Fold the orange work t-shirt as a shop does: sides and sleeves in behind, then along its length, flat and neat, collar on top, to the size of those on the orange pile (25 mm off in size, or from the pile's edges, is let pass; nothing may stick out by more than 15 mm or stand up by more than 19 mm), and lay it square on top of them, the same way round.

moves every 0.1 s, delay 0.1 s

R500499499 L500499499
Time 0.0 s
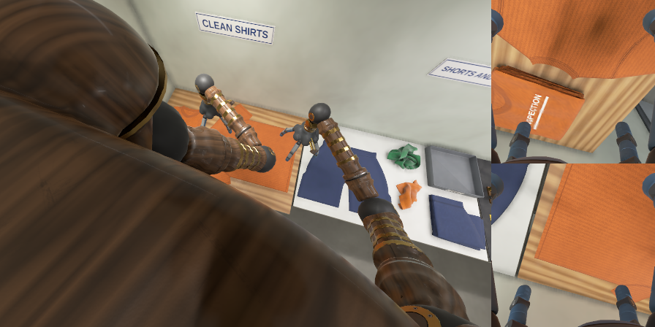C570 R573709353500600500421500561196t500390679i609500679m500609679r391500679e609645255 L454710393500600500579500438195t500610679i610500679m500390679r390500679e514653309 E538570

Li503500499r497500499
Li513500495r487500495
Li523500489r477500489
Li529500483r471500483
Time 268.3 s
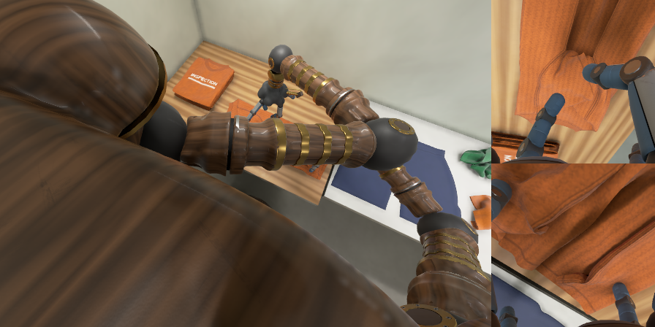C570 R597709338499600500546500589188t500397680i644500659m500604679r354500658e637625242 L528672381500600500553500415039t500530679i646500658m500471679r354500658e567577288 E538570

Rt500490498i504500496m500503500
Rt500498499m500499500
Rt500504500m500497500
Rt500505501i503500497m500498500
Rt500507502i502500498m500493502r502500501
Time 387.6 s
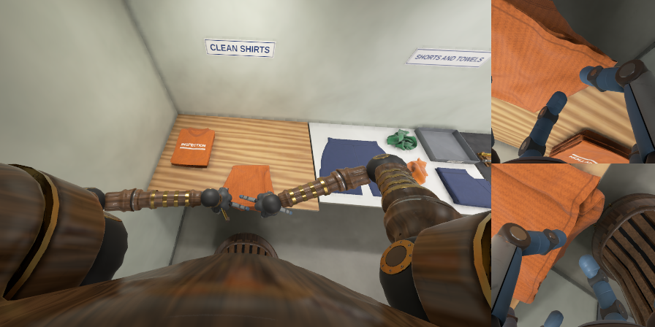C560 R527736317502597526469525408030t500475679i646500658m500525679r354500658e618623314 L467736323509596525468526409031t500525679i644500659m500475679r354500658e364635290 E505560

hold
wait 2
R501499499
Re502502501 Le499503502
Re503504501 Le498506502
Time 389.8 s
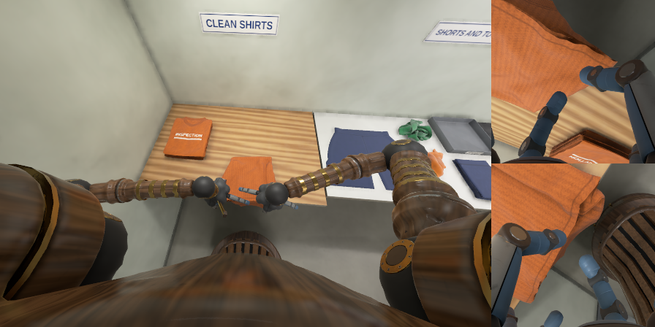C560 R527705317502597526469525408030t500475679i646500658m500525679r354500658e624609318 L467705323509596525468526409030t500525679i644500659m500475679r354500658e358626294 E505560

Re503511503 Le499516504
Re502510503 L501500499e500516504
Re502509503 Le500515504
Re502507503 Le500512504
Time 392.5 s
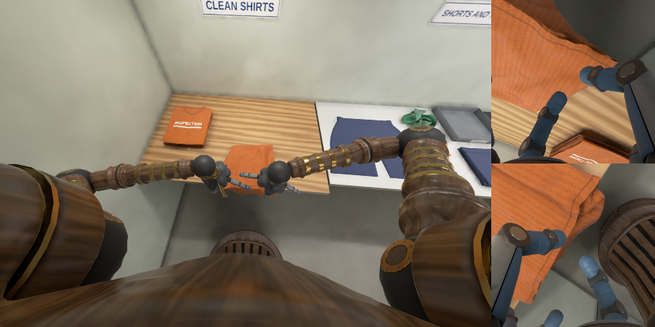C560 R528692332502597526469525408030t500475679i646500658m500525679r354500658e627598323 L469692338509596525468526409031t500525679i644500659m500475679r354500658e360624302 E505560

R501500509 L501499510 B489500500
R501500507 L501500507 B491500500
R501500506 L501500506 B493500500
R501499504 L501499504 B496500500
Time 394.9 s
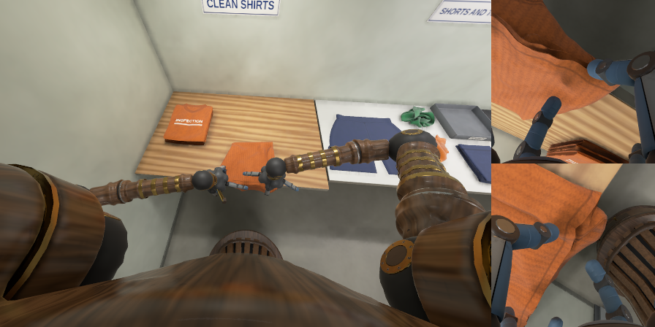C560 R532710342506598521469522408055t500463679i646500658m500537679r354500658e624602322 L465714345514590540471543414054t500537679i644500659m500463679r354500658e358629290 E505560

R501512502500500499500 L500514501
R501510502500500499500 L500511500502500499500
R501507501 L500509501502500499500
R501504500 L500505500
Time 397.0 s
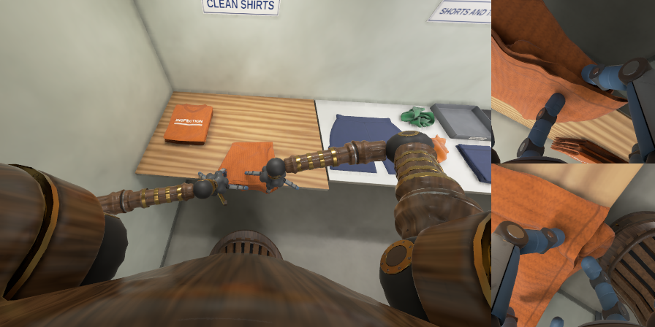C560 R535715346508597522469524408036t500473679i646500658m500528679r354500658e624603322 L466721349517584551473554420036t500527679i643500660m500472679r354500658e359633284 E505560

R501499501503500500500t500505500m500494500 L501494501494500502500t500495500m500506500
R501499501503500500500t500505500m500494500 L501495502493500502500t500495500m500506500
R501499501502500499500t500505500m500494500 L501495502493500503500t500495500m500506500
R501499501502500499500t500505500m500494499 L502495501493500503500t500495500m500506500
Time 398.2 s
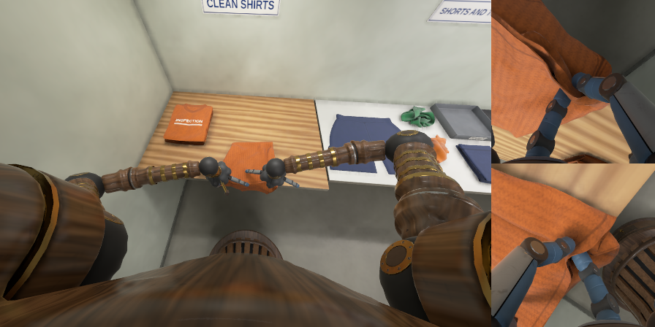C560 R536715349509596526469527409001t500490680i646500658m500510681r354500658e623603322 L467716351509596526469527409003t500511681i643500660m500489681r354500658e364629301 E505560

R500499500498500501500t500512493i497500502m500480490r503500502 Lt500487492i501500499m500522488r503500502
Rt500523484i492500506m499463478r506500505 Lt500477485i497500502m500537478r506500505
Rt500530478i492500506m499452467r508500506 Lt500470479i493500505m500546468r508500506
Rt500531479i492500506r508500506 Lt500470480i492500506m500545469r508500506
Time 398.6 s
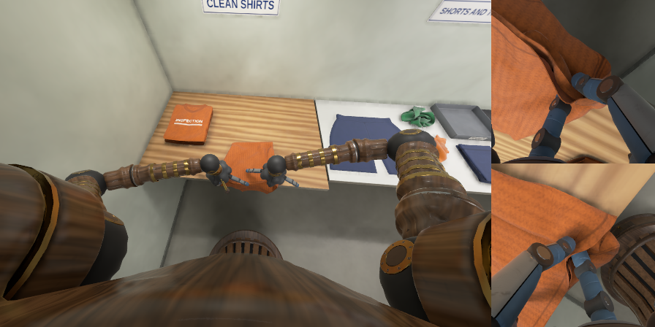C560 R536715349508597523469524408000t500490682i642500660m501509683r357500660e624602322 L467716351508597523469524408000t500511681i641500662m500491683r357500660e365628303 E505560

Ri492500506m500456469r508500506 Li495500503m500545469r508500506
Ri492500505r508500505 Li498500501r508500505
Ri492500505r508500505 Lr508500505
Ri492500505r508500505 Li503500498r508500505
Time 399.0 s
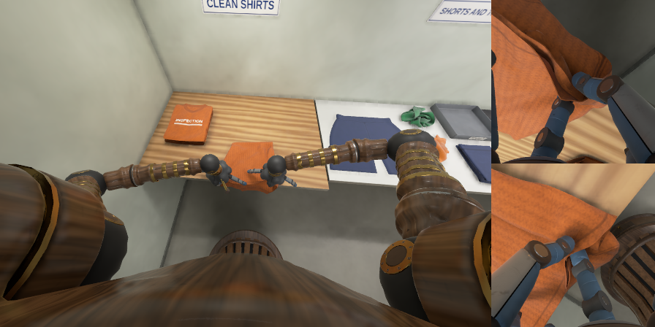C560 R536715349508597523469524408000t500489682i632500668m500507683r367500668e624602322 L467716351508597523469524408000t500512682i627500673m500492683r367500667e365628303 E505560

Ri493500504r508500505 Lr508500505
R500497499i493500504r509500505 L500497499r509500505
R500495500i493500504r509500504 L500495500r509500504
R501493501i494500503r507500503 L500493501i503500498r507500503
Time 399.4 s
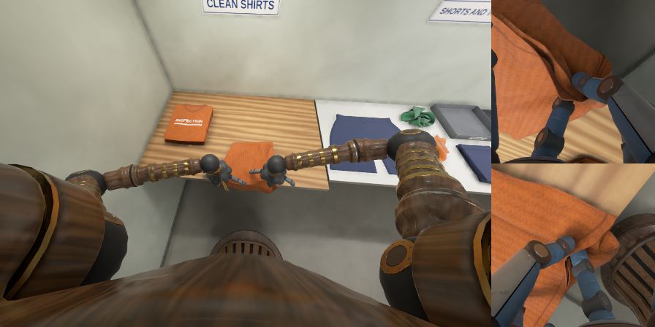C560 R536715349508597523469524408000t500489682i623500673m500507683r377500674e624602322 L467716351508597523469524408000t500512682i626500673m500492683r377500674e364628303 E505560

R500490501i495500503 L501491501r504500502
R500488501 L501488502
R500488501i498500501 L501487502
R500488501 L502487502
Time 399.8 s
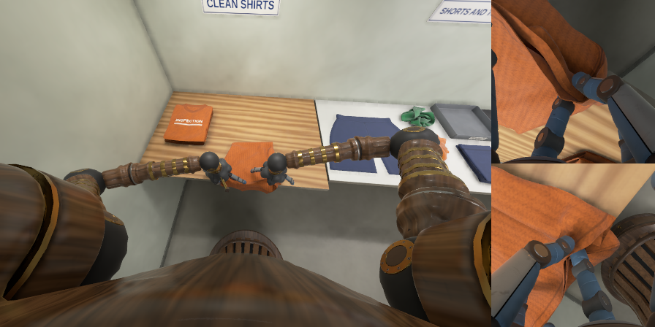C560 R536711350508597523469524408000t500489682i617500677m500507683r384500676e625599323 L467712352508597523469524408000t500512682i626500673m500492683r384500677e364627304 E505560

R499487500 L502487501e501494508
R499487501 L501488501
R500489501 L501489502
R500491500 L501491502
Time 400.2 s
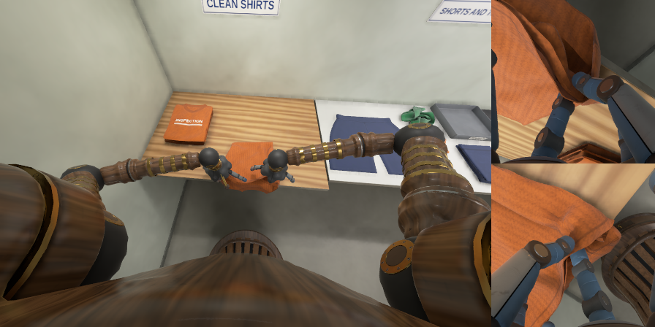C560 R536705351508597523469524408000t500489682i616500677m500507683r384500676e625596323 L468706353508597523469524408000t500512682i626500673m500492683r384500677e364625306 E505560

R500493500 L501493501
R500496500 L500495500
L500498499
hold
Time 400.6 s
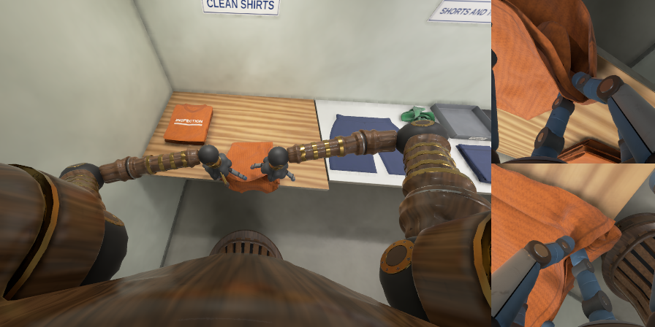C560 R536703351508597523469524408000t500489682i616500677m500507683r384500676e626595324 L468703354508597523469524408000t500512682i626500673m500492683r384500677e364624307 E505560

hold
hold
L500502498
L500505497
L499509496
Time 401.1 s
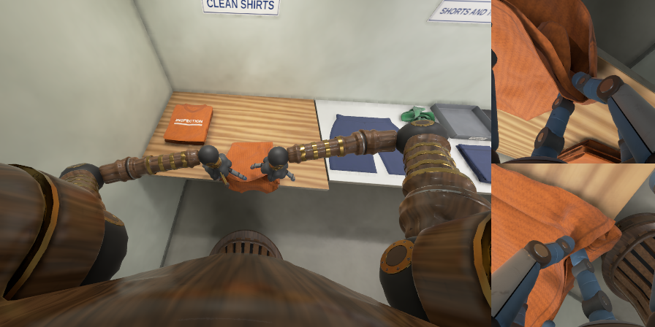C560 R536703351508597523469524408000t500489682i616500677m500507683r384500676e626595324 L468704354508597523469524408000t500512682i626500673m500492683r384500677e364624306 E505560

L499511496
L499513495
L499513495
L499513495
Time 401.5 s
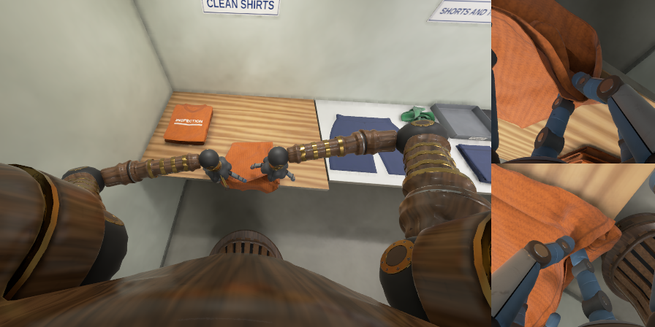C560 R536703351508597523469524408000t500489682i616500677m500507683r384500676e626595324 L467710352508597523469524408000t500512682i626500673m500492683r384500677e364626305 E505560

L499512495
L500509496
L500507497
hold
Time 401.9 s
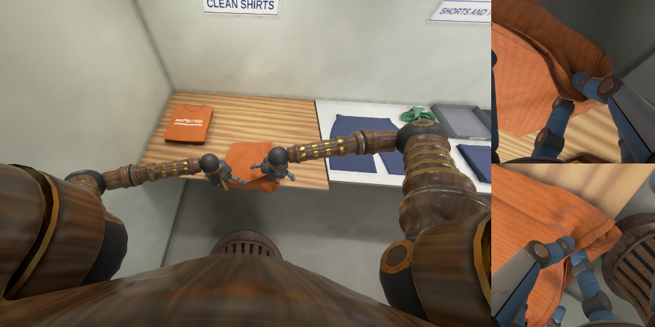C560 R536703351508597523469524408000t500489682i616500677m500507683r384500676e626595324 L467715351508597523469524408000t500512682i626500673m500492683r384500677e364628303 E505560

hold
L500499499
hold
Li504500497
Lt500477484i505500496m500533478r493500497
L500499498t500494492i514500490m500507493r483500491
Lt500511500i520500485m500488498r478500487
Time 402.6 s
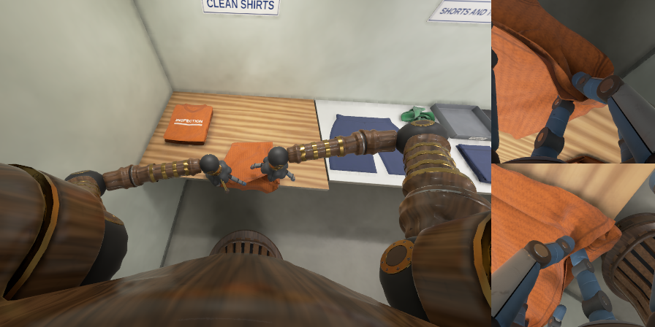C560 R536703351508597523469524408000t500489682i616500677m500507683r384500676e626595324 L467715351508597523469524408000t500512682i625500673m500492683r383500676e364628302 E505560

Lt500511499i519500485m500487496r481500487
Lt500510500i509500492m500483497r486500489
Lt500503499i504500496m500491499r491500493
Lm500497501
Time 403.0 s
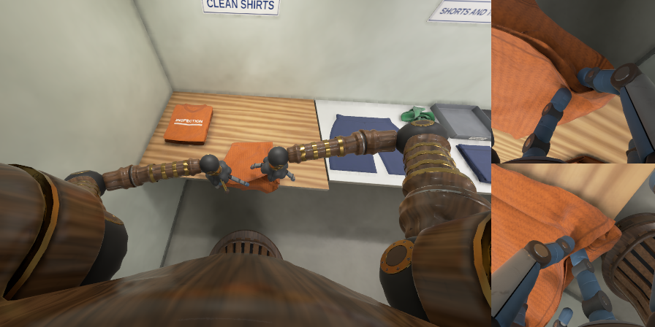C560 R536703351508597523469524408000t500489682i616500677m500507683r384500676e626595324 L467715351508597523469524408022t500522679i644500659m500481678r359500662e364628302 E505560

Lt500499500i503500497m500501501
hold
L499499498499500501500
L499500497498500501500i503500497
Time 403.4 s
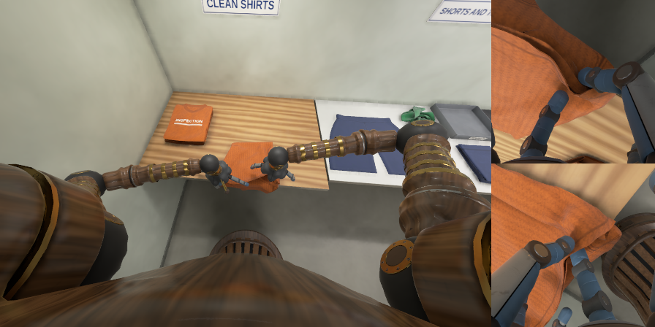C560 R536703351508597523469524408000t500489682i616500677m500507683r384500676e626595324 L467715351508597523469524408025t500522679i642500661m500478679r355500659e364628302 E505560

L500500497r498500498
L500499497499500500500
L500499497498500500500i503500497
L499499497498500501500
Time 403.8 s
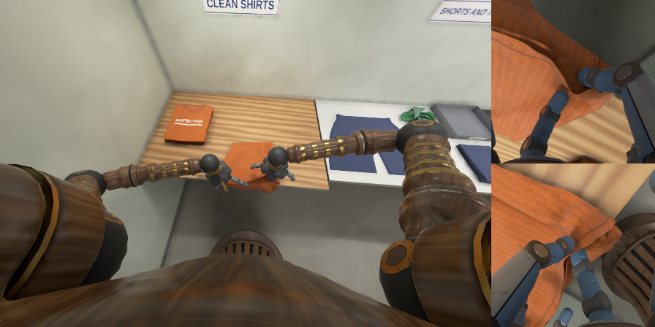C560 R536703351508597523469524408000t500489682i616500677m500507683r384500676e626595324 L466715350507598521469522408024t500522679i641500662m500478679r356500659e364628303 E505560

L500500497i503500497
L500500497499500500500i507500494
Li507500494
L500499499i505500496
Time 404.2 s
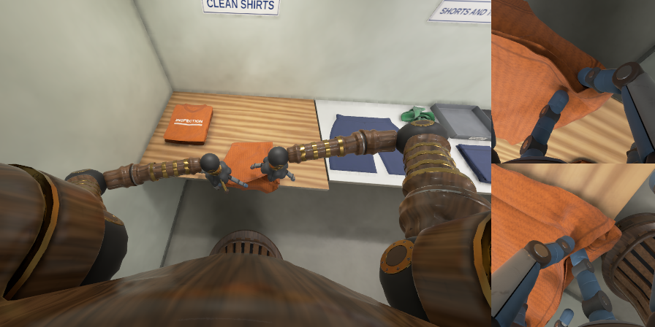C560 R535703351508597523469524408000t500489682i616500677m500507683r384500676e626595324 L466716349506598518469519407024t500522679i640500663m500478679r356500659e365628303 E505560

Li503500497
hold
hold
L501498500501500500500t500495500m500505500r498500498
L501498501502500500500
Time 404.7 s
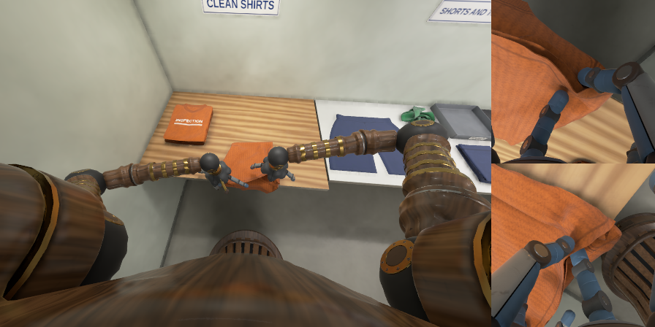C560 R536703351508597523469524408000t500489682i616500677m500507683r384500676e626595324 L466715349506598518469519407024t500522679i643500660m500478679r356500659e364628303 E505560

L501498502502500499500t500495500m500505500
L501497502502500499500t500495500m500506500
L501497502502500500500t500495500m500505500
L501497502502500500500t500494500m500506500
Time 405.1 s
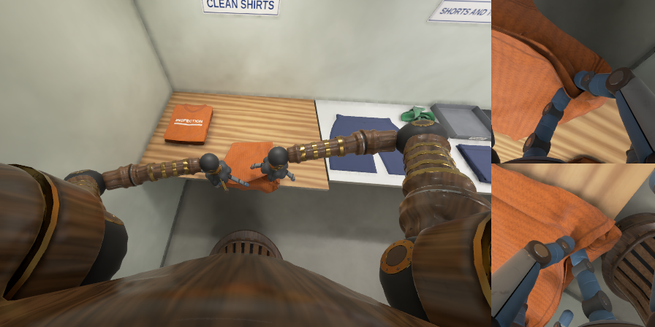C560 R536703351508597523469524408000t500489682i616500677m500507683r384500676e626595324 L467715350507597521469522408010t500515679i643500660m500485679r357500660e364628303 E505560

L501497502t500494500m500506500
L501497501501500500500t500494499m500506499e500497503
Lt500493499m500509501e500498503
Lt500492500m500509500
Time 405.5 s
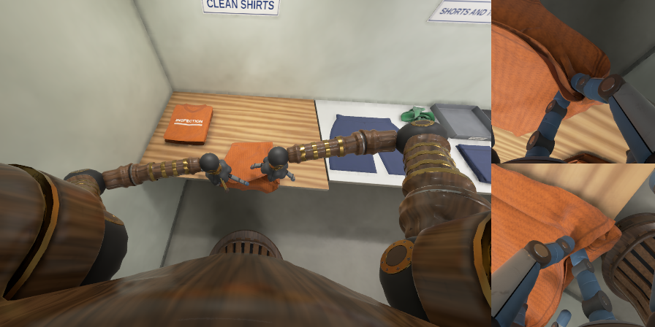C560 R536703351508597523469524408000t500489682i616500677m500507683r384500676e626595324 L467714351507597523469524408002t500510680i643500660m500488681r357500660e364627303 E505560

Lt500491496i502500498m500513492r498500498
Lt500481488i499500501m500531482r501500501
Lt500473481i495500504m500545471r505500504
Lt500471481i493500506m500548469r508500506
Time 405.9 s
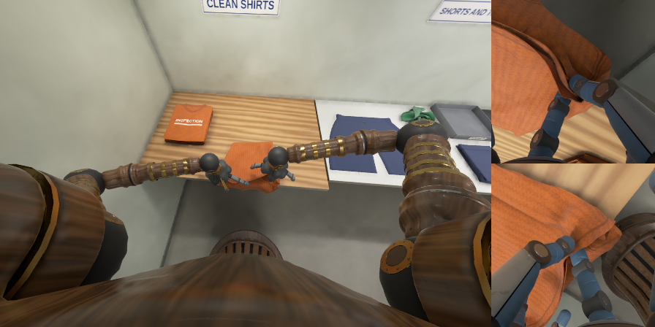C560 R536703351508597523469524408000t500489682i616500677m500507683r384500676e626595324 L467714351507597523469524408000t500507681i642500662m500489684r358500662e364627303 E505560

Li492500506m500547468r508500506
Li492500506r508500506
Li493500505r508500505
L500497500i494500504r507500504
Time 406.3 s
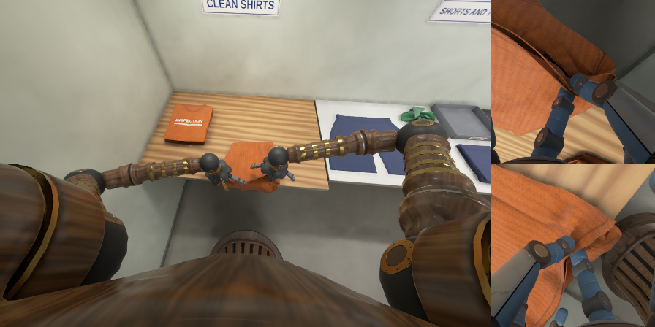C560 R536703351508597523469524408000t500489682i616500677m500507683r384500676e626595324 L467714351508597523469524408000t500508682i632500669m499491683r368500669e364627303 E505560

L500495501i497500502r504500503
L501492501i498500501r506500503
L501490501i498500501r504500502
L501489502r498500499
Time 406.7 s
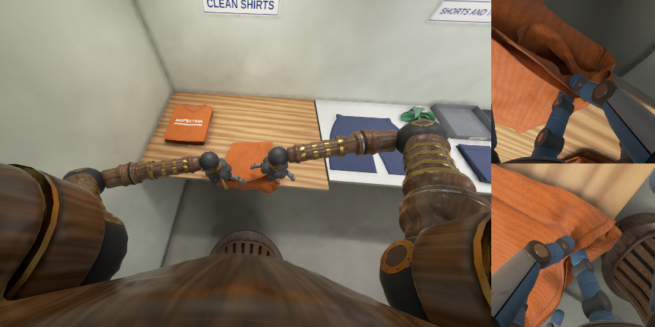C560 R536703351508597523469524408000t500489682i616500677m500507683r384500676e626595324 L467711352507597523469524408000t500508682i628500672m499490684r376500674e364627304 E505560

L501488503i497500502
L500488503i497500502
L500488502
L500488502i500500499
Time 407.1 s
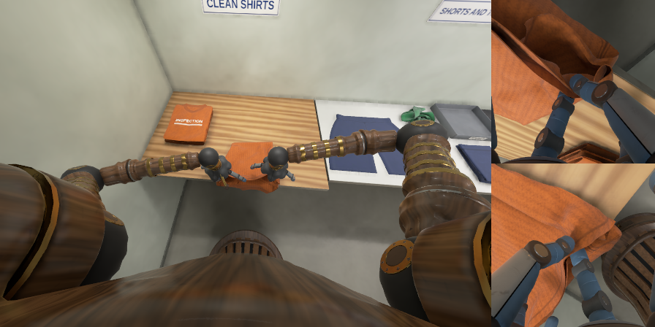C560 R536703351508597523469524408000t500489682i616500677m500507683r384500676e626595324 L467706353507597523469524408000t500507681i624500674m498490684r373500673e364625305 E505560

L500489502i501500499
L501492501i499500500
L501494501i496500502
hold
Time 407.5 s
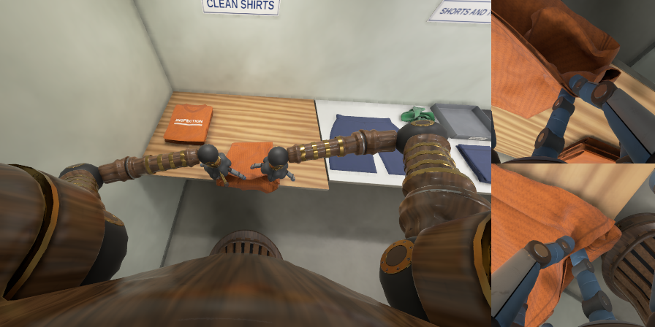C560 R536703351508597523469524408000t500489682i616500677m500507683r384500676e626595324 L467703354507597523469524408000t500507681i623500674m498490684r373500672e364624306 E505560

Li496500502
Li496500501
L500499499i497500501
Li497500501
R500498499
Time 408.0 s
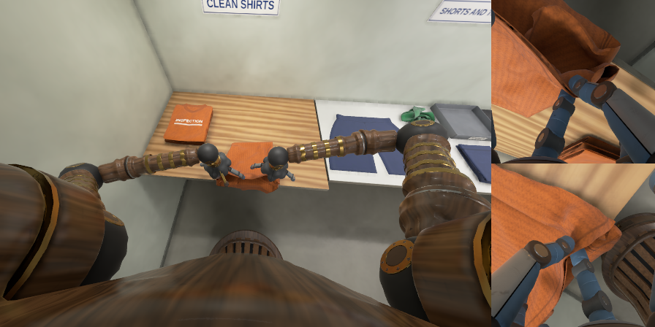C560 R536703351508597523469524408000t500489682i616500677m500507683r384500676e626595324 L467702355507597523469524408000t500506681i617500676m497490683r373500672e364623307 E505560

R500495501 L500496501
R500492503499500501500 L500492503e500494506
R500489504 L500489505499500500500
R500487505499500501500 L500487506
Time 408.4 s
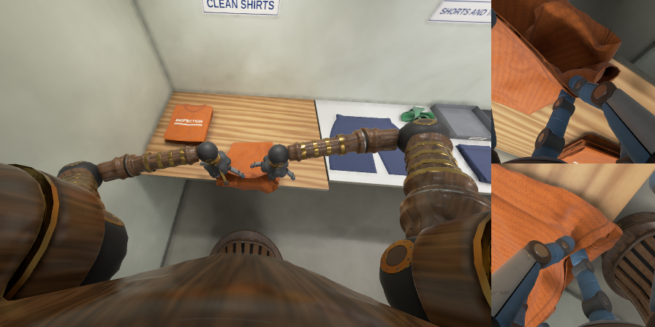C560 R535700352507597522469523408000t500489682i616500677m500507683r384500676e626594324 L467700356507597523469524408000t500506681i616500677m497490683r373500672e363622308 E505560

R500485506 L500485507499500500500
R500483507498500501500 L500483508498500500500
R499481508 L500481510
R499480510498500501500 L499480511499500500500
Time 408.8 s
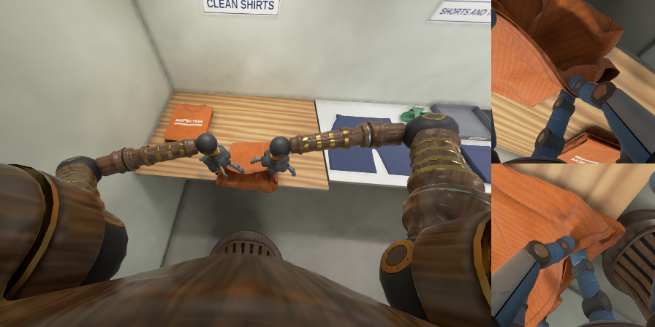C560 R535694355506598520469521407000t500489682i616500677m501507683r384500676e627589325 L467693359508598520469521407000t500506681i616500677m497490683r373500672e363620311 E505560

R499480511498500501500 L499480512498500501500
R500479512498500501500 L499480513498500501500
R500479513498500502500 L500479515498500500500e503485516
R500479515498500502500 L500479516498500500500e504485516
